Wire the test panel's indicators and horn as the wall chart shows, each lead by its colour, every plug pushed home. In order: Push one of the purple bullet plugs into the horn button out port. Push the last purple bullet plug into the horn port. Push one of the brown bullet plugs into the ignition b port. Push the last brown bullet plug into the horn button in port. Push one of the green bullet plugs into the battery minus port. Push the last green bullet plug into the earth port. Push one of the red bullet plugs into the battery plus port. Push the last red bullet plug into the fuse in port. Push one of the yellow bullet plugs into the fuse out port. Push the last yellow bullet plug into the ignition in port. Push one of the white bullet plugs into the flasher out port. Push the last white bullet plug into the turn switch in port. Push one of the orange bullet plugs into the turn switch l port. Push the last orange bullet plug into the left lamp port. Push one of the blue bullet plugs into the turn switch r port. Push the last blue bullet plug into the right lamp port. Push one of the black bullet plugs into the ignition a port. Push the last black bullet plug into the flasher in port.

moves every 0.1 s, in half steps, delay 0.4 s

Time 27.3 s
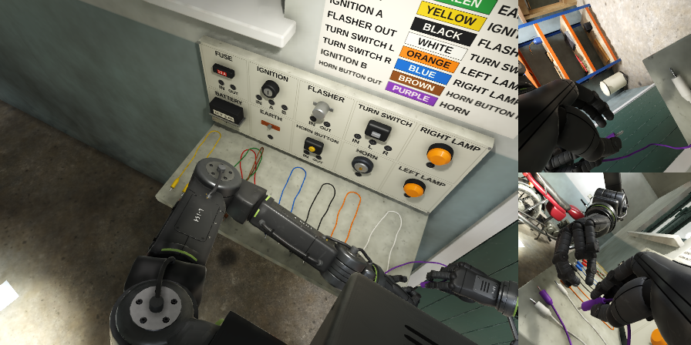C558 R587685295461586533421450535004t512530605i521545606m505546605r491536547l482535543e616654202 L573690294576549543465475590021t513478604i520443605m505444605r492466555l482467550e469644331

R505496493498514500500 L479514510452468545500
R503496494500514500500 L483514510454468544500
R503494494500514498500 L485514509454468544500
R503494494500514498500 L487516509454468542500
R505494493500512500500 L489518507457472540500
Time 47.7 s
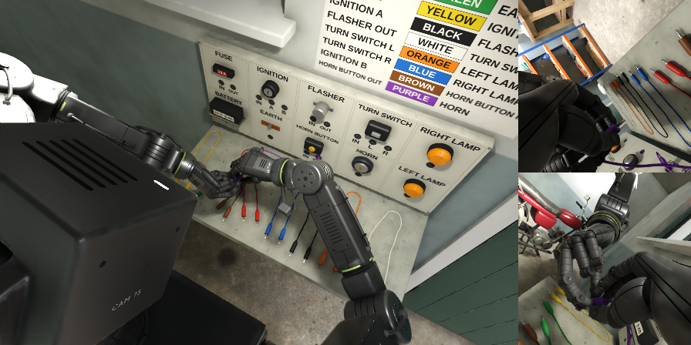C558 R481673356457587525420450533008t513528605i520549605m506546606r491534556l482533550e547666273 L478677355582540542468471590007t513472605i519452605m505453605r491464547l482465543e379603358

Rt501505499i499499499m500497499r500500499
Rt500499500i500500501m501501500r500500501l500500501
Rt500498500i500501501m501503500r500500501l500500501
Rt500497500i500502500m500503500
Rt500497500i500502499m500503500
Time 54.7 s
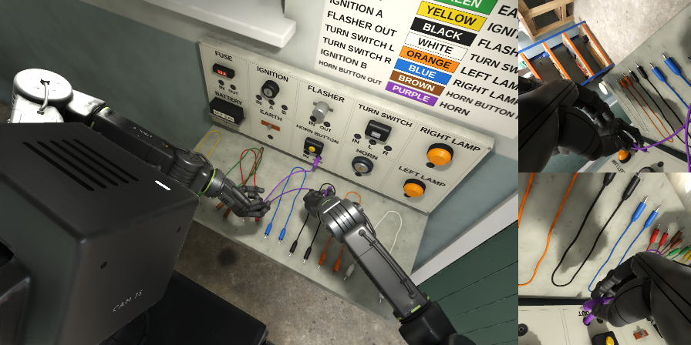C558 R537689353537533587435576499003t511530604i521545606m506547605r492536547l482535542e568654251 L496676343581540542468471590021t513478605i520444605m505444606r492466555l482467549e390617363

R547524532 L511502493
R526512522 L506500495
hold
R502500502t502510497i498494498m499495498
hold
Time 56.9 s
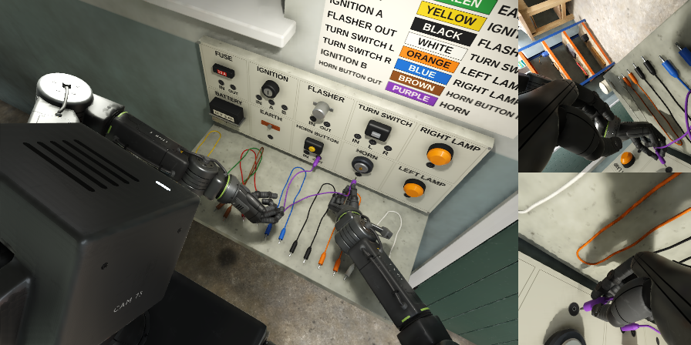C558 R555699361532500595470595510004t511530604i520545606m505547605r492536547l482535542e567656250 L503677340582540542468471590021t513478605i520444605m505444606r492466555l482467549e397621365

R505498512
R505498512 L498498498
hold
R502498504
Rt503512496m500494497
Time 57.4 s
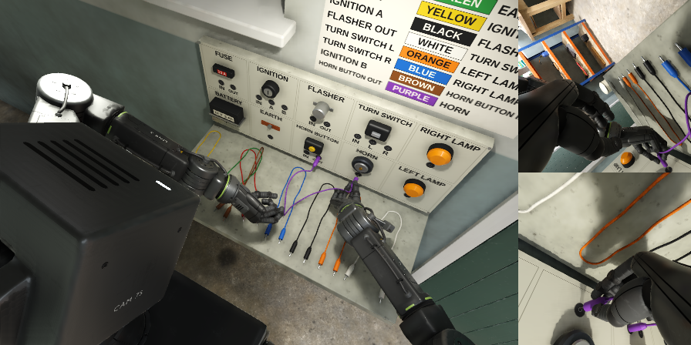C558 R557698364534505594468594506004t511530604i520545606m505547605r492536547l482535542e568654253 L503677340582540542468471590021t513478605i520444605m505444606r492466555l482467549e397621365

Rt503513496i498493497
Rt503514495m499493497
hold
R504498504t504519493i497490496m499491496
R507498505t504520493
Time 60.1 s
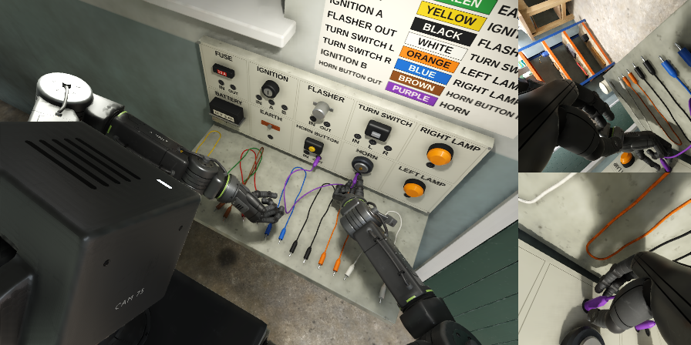C558 R559698367534505594468594506022t513522604i520556605m506556605r492535553l482534547e568653256 L503677340582540542468471590021t513478605i520444605m505444606r492466555l482467549e397620365

R460478457471520561500e515478493 L467528517463460515500
R465478469470522565500 L475522514461458516500
R468476477468522565500 L477520512461458516500
R468474479468522567500 L479520512459458516500
R468474481470522567500 L481518512461458516500
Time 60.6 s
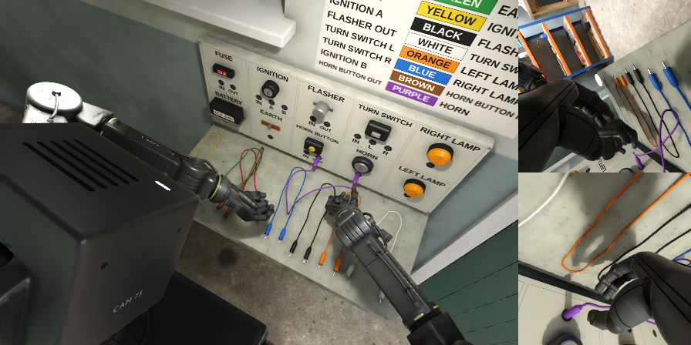C558 R552696356537515592457590503022t513522604i520556605m506556605r492534556l482533549e570651249 L497682343574548547458479588021t513478605i520444605m505444606r492466555l482467549e390625362

R466474481470522567500 L483518512461458516500
R466474483470522565500 L483518510461458516500
R466472483468522565500 L485518509461456516500
R466472483468524567500 L485518511461456516500
R465470485470524567500 L487516511459458516500
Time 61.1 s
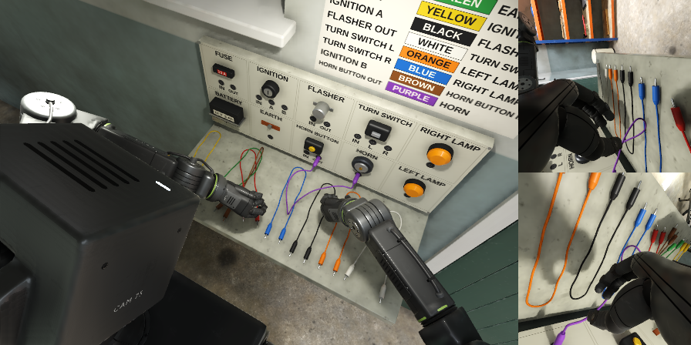C558 R545693349534554577418557496022t513522604i520556605m506556605r492533556l482532550e573647249 L490689347550571549432498573021t513478605i520444605m505444606r492466555l482467549e387628360

R463470485470522567500 L489516511459458516500
R461470488470522565500 L489516509461458516500
R461470488470522565500 L489516509461458516500
R457470486470522565500 L489516509461458516500
R453468486470522565500 L491518509461458516500
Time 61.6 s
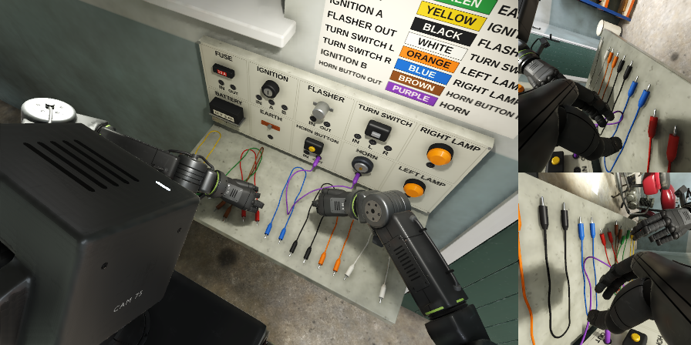C558 R537688345512581557401513504022t513522604i520556605m506556605r492533556l482532550e573647250 L487693349527589538412507547021t513478605i520444605m505444606r492466555l482467549e386631359

R442462485473520559500 L491520509463460515500
R436458486478516548500 L491524509469466513500
R438460486485510534500 L491526507479476510500
R451468488492506519500 L492528505488486505500
R469480493 L494520503
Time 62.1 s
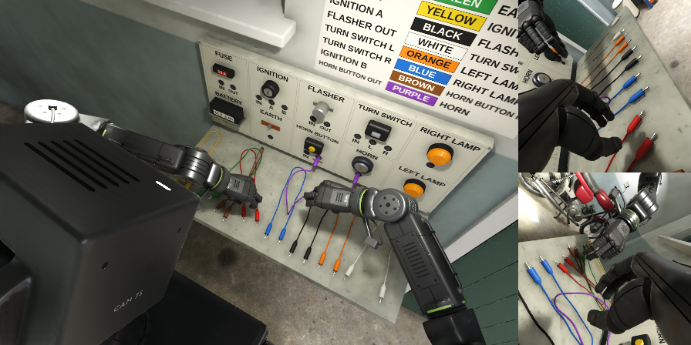C558 R527682342479590538408469522022t513522604i520556605m506556605r492533556l482532550e571650250 L484697351508599515402505516021t513478605i520444605m505444606r492466555l482467549e388632359

R486490495 L496510500498498500500
R494496497
hold
hold
hold
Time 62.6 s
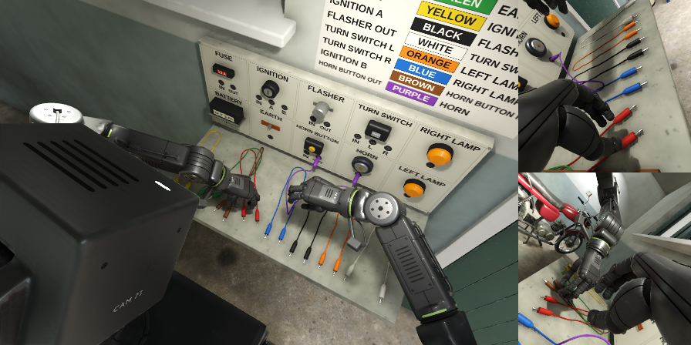C558 R516675339461587531419452533022t513522604i520556605m506556605r492533556l482532550e570652249 L482702352500600500400500499021t513478605i520444605m505444606r492466555l482467549e389634359

L500508498
L500518498
L502530498
L502536498
L502540498
L500540498
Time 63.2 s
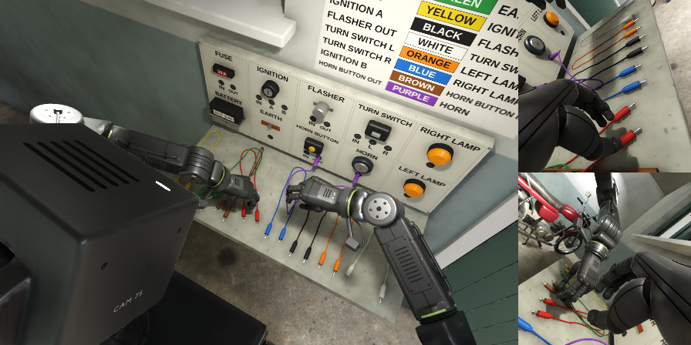C558 R515674339460587530419451534022t513522604i520556605m506556605r492533556l482532550e570652249 L482703352500600500400500499021t513478605i520444605m505444606r492466555l482467549e389635359

L498532498
L498524498t500496500i500501501m500504500
L500514498t500494500i500504501m500506500
L500508498i500504500
Lt500494500i500507500m500506500
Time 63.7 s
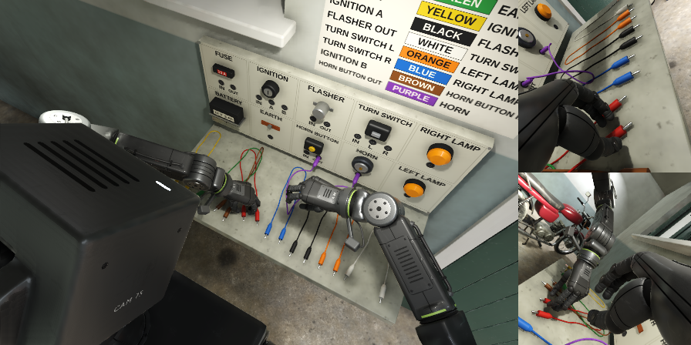C558 R515674339460587530419451534022t513522604i520556605m506556605r492533556l482532550e570652249 L482712352500600500400500499021t513478605i520444605m505444606r492466555l482467549e390638358

Lt500494500i500507500m500506500
Lt500494500i500506500m500506500
Lt500496499i500503499m500502499
Lt500491497i499504498m499503498r500500499
Lt501486495i499505498m499505497r500500497l501500498
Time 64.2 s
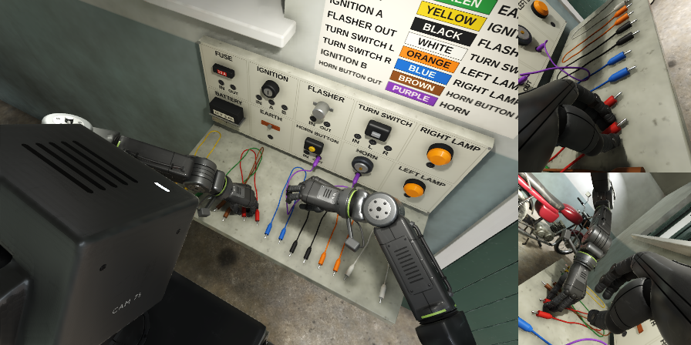C558 R515674339460587531419451533022t513522604i520556605m506556605r492533556l482532550e570652249 L482714352500600500400500499010t513473605i520450606m505451606r492466555l482467549e391640358

L498498498t501483494i498506497m499506496
L498486498i499506498m500506497
L498472500i499507498m500507497r500500498l500500498
R500498498 L492458501r500500498
L474442502r500500498l500500498
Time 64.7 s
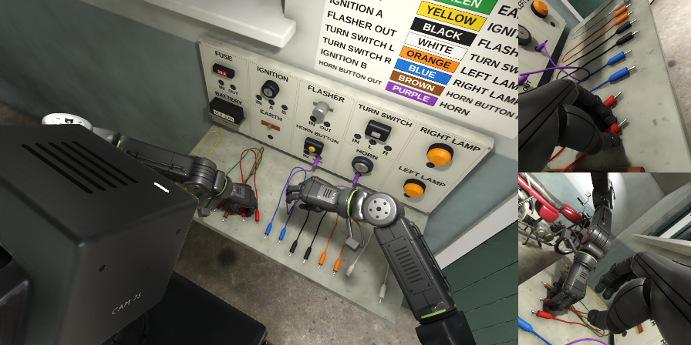C558 R515674339460587531419451533022t513522604i520556605m506556605r492533556l482532550e570652249 L482714352500600500400500499008t513472605i520452606m505453606r492466554l482467548e391640358

L452434506500504500500
L431440510500516500500t502485495i498507497r500500498l500499498
L415456512500530500500e435434488
L405480515500538500500e436442482
L403502517498540500500r500499498l500499499
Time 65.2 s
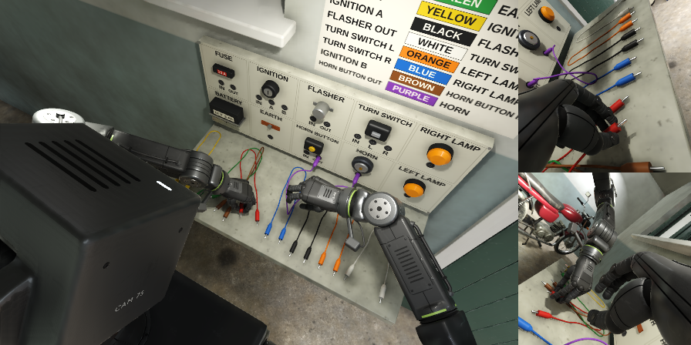C558 R515674339460587530419451533022t513522604i520556605m506556605r492533556l482532550e570652249 L480707353500600500400500499007t512471605i521452606m506452606r492466551l482467546e388637358

L407528516498534500500
L417546514498524500500
L439558510500514500500
L460560506
L478550502r500499499l500500499
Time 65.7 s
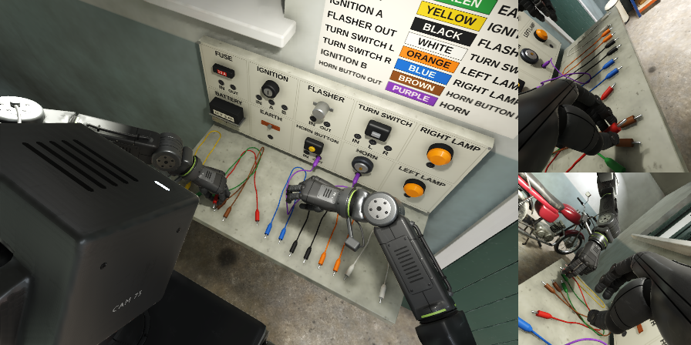C558 R515674339460587531419451533022t513522604i520556605m506556605r492533556l482532550e570652249 L462701356500600500402500521007t512471605i520452606m506452606r492465548l482465544e374625355

L490536499t502489496i499505498m499506497
L496522498t501496499i500502499m500502499l501500500
Lt500501500i500499500m500499500r500501501l500500501
Lt500501500i500499500m500498500
Lt500502500i500498500m500498500
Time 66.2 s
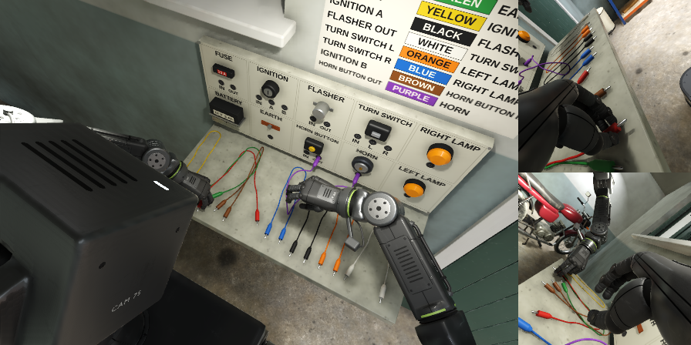C558 R515674339460587530419451534022t513522604i520556605m506556605r492533556l482532550e570652249 L451712358500600500404500529007t512471605i520452606m506452606r492465547l482465543e370627351

L500494498t500502500i500498500m500497500
L500486498t500506500i500494500m500493500r500500501l500500501
L500474498t500506500i499494500m500493500r500501502
L500464498t500503500m500496500r500501505l501502503
L500456498l500501503
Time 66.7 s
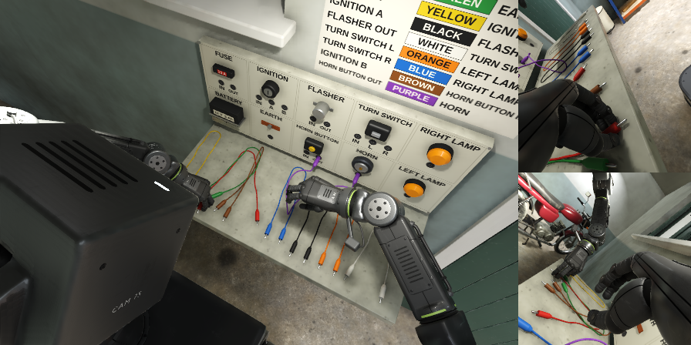C558 R515674339460587531419451534022t513522604i520556605m506556605r492533556l482532550e570652249 L451714358500600500404500529011t512473605i521450606m505450606r492465548l481465544e370628351

L500456498l501502503
L500462498r500500502l501501503
L500470498r500500502l501501503
L500482498l500500502
Lr500500501
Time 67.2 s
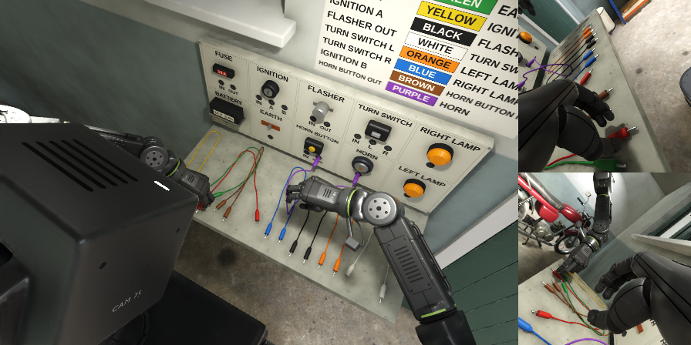C558 R515674339460587530419451533022t513522604i520556605m506556605r492533556l482532550e570652249 L451709358500600500404500529022t512478605i520444606m505443606r492467552l482466546e369626351

hold
hold
hold
hold
hold
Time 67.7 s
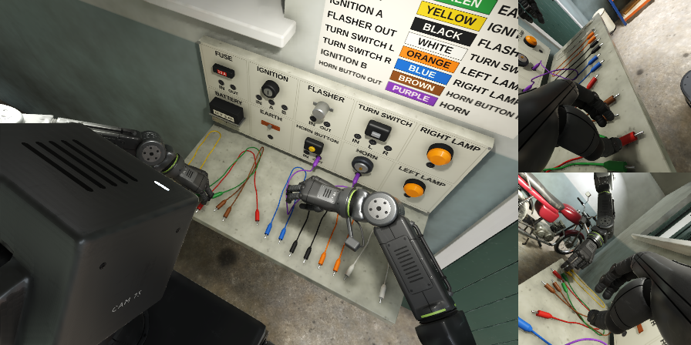C558 R515674339460587530419451534022t513522604i520556605m506556605r492533556l482532550e570652249 L451703358500600500404500529022t512478605i520444606m505444606r492467555l482467550e367624350

hold
L502498498
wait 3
R494498501 L513494493e515498511
R486498505 L531488487500502500500e524498518
R475498512 L556480479500508500500e543500530
R467500517 L576478473500512500500
R463500517 L582488470500518500500
R465498517 L576500471500520500500
R471498511 L552512479500516500500
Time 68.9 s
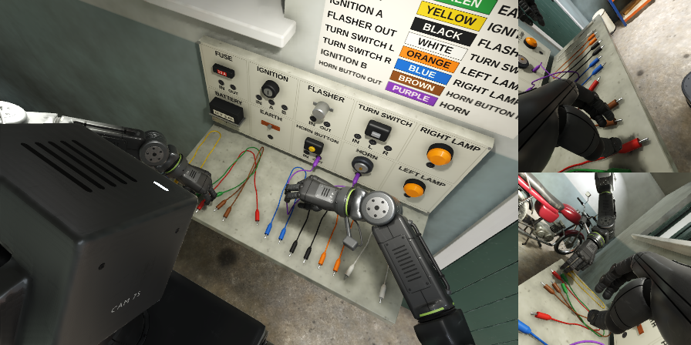C558 R514674340460587530419451534022t513522604i520556605m506556605r492533556l482532550e570652249 L454702356500600500405500530022t512478605i520444606m505444606r492467555l482467550e368624351

R479498508 L531518485
L511514493
L504508496
hold
hold
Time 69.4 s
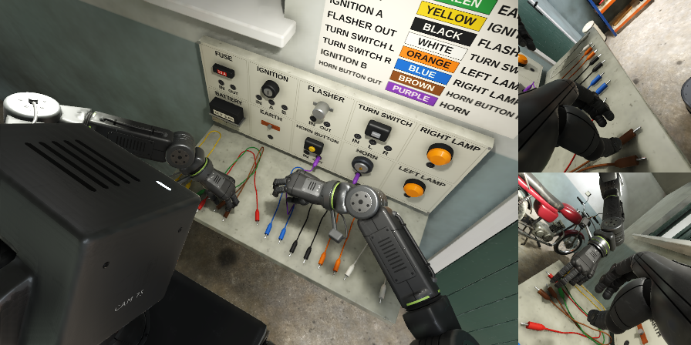C558 R507675344460587530419451534022t513522604i520556605m506556605r492533556l482532550e568654255 L469702352500600500409500541022t512478605i520444606m505444606r492467555l482467550e381626358

hold
L500508498
L500518498
L500530498
L500536498
L500540498
